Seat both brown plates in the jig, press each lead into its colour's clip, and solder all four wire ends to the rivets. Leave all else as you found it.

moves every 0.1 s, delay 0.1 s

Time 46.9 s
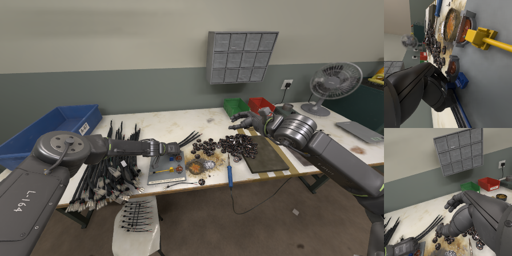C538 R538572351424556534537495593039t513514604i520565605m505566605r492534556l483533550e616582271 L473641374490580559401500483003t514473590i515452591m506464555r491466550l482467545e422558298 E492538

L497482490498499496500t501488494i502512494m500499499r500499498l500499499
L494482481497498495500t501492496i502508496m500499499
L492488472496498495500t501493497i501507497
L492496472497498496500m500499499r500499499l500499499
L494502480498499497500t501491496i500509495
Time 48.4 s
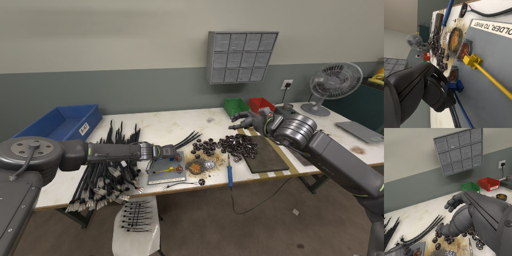C538 R538572351424556534537495593039t513514604i520565605m505566605r492534556l483533550e616582271 L471637365494583555402506480004t514474591i515452592m506462552r492464547l482465542e410558293 E492538

L500509499
L500511499
L500511500
L500512500t502492497i502508496
L499511500t502491496i502509496
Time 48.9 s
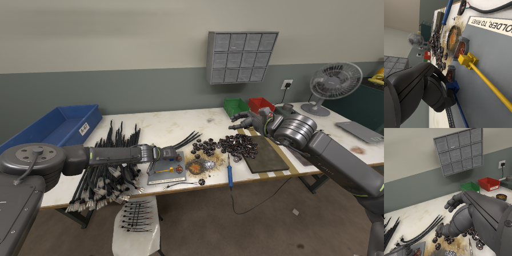C538 R538572351424556534537495593039t513514604i520565605m505566605r492534556l483533550e616582272 L471640365496583555403509479004t514474590i515452591m506462552r492464547l482465542e409562292 E492538

L499511500t502489495i502510495
L498512500t502487495i502511495
L498512499t502486494i502512494
Lt502485493i503514494
L498508499
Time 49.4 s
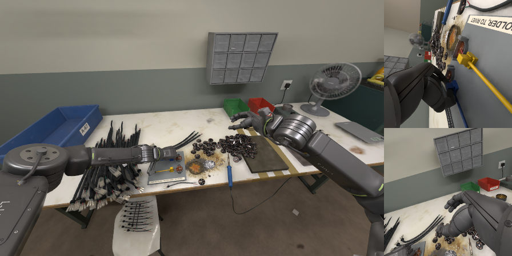C538 R538572352424556534537494593039t513514604i520565605m505566605r492534556l483533550e615582273 L471641367496583555403510479004t514474590i515452590m506462552r492464547l482465542e410563294 E492538

L499505498
L499501498
L499499497
L499498497
L499497497
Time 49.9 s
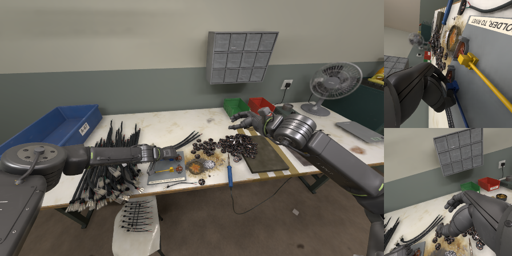C538 R538572351424556534537495593039t513514604i520565605m505566605r492534556l483533550e616582272 L471640365496584555403509479004t514474591i515452591m506462552r492464547l482465542e409562293 E492538

L499498498500500500500
L499498498
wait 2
L499498498t501492497i501507496
L499497498t500500499i500501500
Lt500501500i500499500
L499496498t500502500i500498500
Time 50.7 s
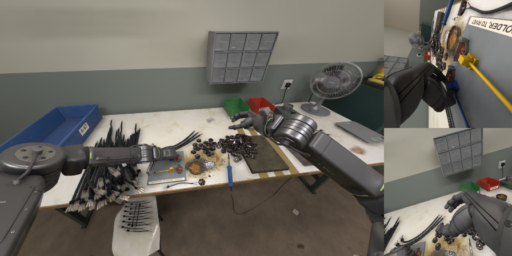C538 R538572351424556534537495593039t513514604i520565605m505566605r492534556l483533550e616582271 L471640365496584555403509479004t514474591i515452593m506462552r492464547l482465542e409562292 E492538

L499495499t500502500i500498499
L499492499t500503500i500498499
L499485499t500508501i499490499m500501504r500501503l500501503
L500476498t500505500i499491499m500502506
L500468498t500502499i499494499m500501507r500502506l501502505
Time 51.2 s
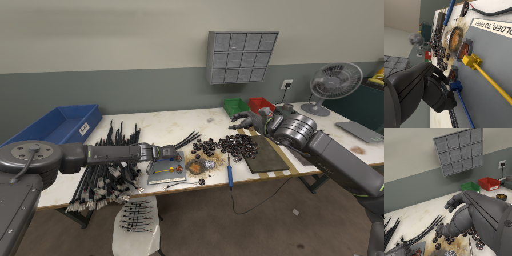C538 R538572351424556534537495593039t513514604i520565605m505566605r492534556l483533550e616582271 L471638365496584555403509479011t514478591i515447592m506462553r492464547l481465543e409560292 E492538

L499464499m500500506l500501502
L497462499r500500503
L493462500501501501500r500500502l500500501
L480469503502502503500m500500501r500500502
L466477505503504506500
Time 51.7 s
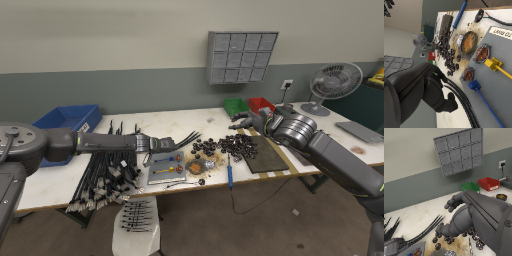C538 R538572351424556534537495593039t513514604i520565605m505566605r492534556l483533550e616582271 L470624365496583555403509479016t514481590i514441591m506463561r492466553l481467547e408546292 E492538

L457487507503505507500m500500501r500500502l501500501e507469496
L456493507503505507500r500500501l500500501e500482495
L466498505503504506500l500500501e496494496
L477500503l500500501e496500498
L488500501501501502500e498501499
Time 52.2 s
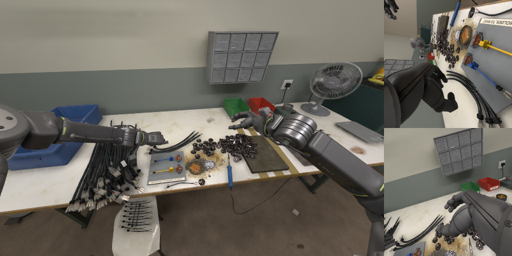C538 R538572351424556534537495593039t513514604i520565605m505566605r492534556l483533550e616582271 L456618368493580559401502485016t514481590i514441591m505463562r492466555l482467549e409535289 E492538

Ll501500501e500501500
hold
hold
hold
hold
R498500498499499501500
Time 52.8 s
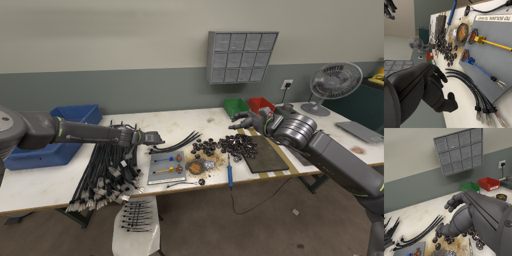C538 R538572351424556534537495593039t513514604i520565605m505566605r492534556l483533550e616582272 L453618369492580560401500486016t514481590i514441591m505463562r492466555l482467550e408535289 E492538

R493502495497498503500
R487504492494495507500e499499502
R479506487490492511500e500497502
R473507482486489516500e501494502
R467507477481487520500e500495504
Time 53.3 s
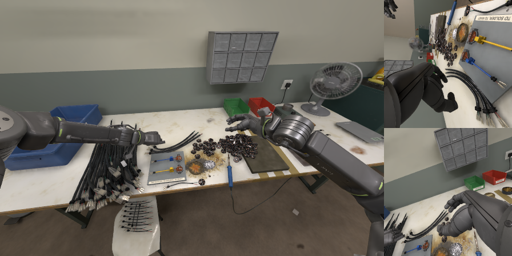C538 R533574348418551525532505595039t513514604i520565605m505566605r492534556l483533550e616582272 L453618369492580560401500486016t514481590i514441591m505463562r492466555l482467550e408535289 E492538

R463505472476486525500e500495504
R461502468470486530500e500494505
R462497466465487534500e501492504
R465492467459489538500e501491504
R470486471454492540500e501491504
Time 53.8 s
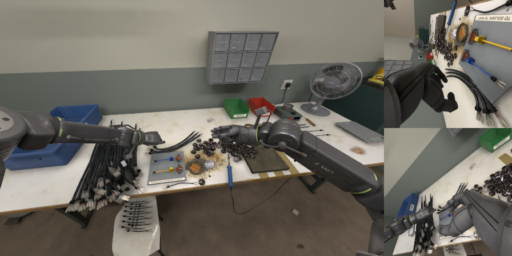C538 R519574337403524497508542590039t513514604i520565605m505566605r492534556l483533550e616579273 L453618369492580560401500486016t514481590i514441591m505463562r492466555l482467550e408535289 E492538

R476482478448496542500e501491504
R484480489443500543500e501491504
R492481502439505543500e502490503
R500486515435510542500e501491503
R508496528432516540500e502491502
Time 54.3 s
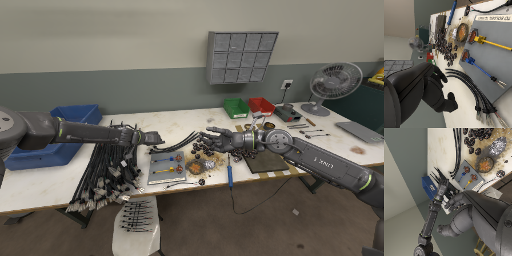C538 R510565330410456503459585533039t513514604i520565605m505566605r492534556l483533550e617575274 L453618369492580560401500486016t514481590i514441591m505463562r492466555l482467550e408535289 E492538

R516510537430520537500e502491501
R523525542428524534500e502489501
R529541542428527530500
R534556537428529526500
R537567528429530522500
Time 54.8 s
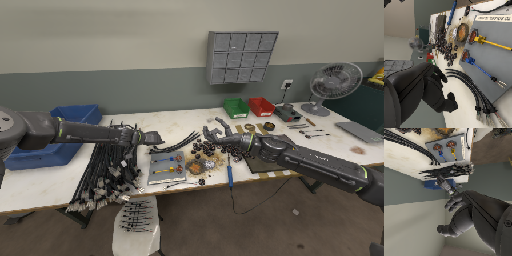C538 R519572348448459575421556476039t513514604i520565605m505566605r492534556l483533550e618571275 L453618369492580560401500486016t514481590i514441591m505463562r492466555l482467550e408535289 E492538

R538574517432531519500e503491498
R538576504435531516500e503492497
R536576491439529513500
R532570481443527510500
R527563474448524508500
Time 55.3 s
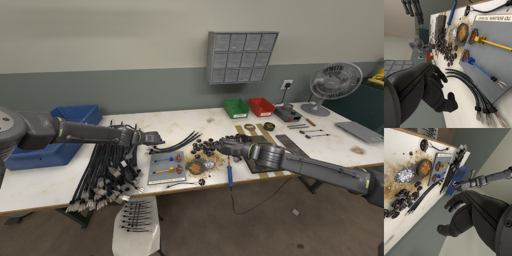C538 R536605354489536592402510484039t513514604i520565605m505566605r492534556l483533550e619568273 L453618369492580560401500486016t514481590i514441591m505463562r492466555l482467550e408535289 E492538

R523553471454521507500
R519543470461518505500
R514533472468515504500
R510524476475512503500
R506516482483508502500e499498502
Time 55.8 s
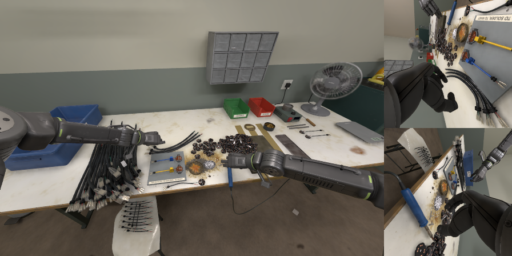C538 R545626342505582557400500509039t513514604i520565605m505566605r492534556l483533550e620566271 L453618369492580560401500486016t514481590i514441591m505463562r492466555l482467550e408535289 E492538

R503509489490505501500
hold
hold
hold
hold
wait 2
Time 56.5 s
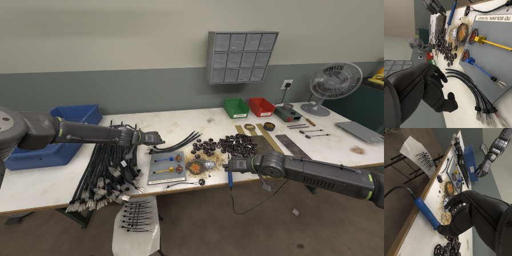C538 R547630338507588546401500515039t513514604i520565605m505566605r492534556l483533550e620565271 L453618369492580560401500486016t514481590i514441591m505463562r492466555l482467550e408535289 E492538

R499499499
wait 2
R499501500
R499504502
R499510506
R500517510
R500522513
R501524514500499499500
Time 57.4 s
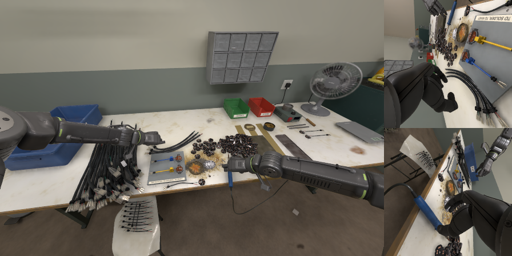C538 R546633340507588546401500515039t513514604i520565605m505566605r492534556l483533550e619567273 L453618369492580560401500486016t514481590i514441591m505463562r492466555l482467550e408535289 E492538

R500523512
R501519510
R501514507
R500509504
hold
